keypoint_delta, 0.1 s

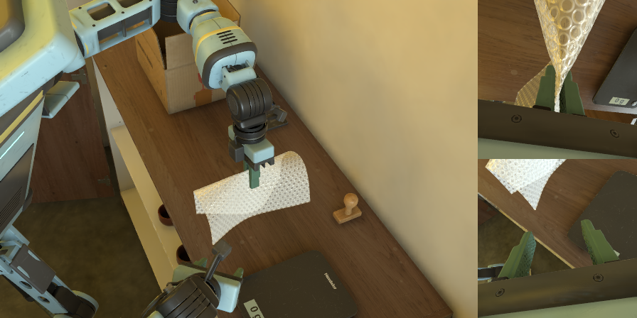R -15 897 549, 23 64 73, 95 0 -30, 60. L 49 917 786, 7 99 -15, 48 -16 -86, 7. Camera 1840, 2 73 68, 100 -2 0

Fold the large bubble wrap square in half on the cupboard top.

R500500500 L494505500516486467517494466
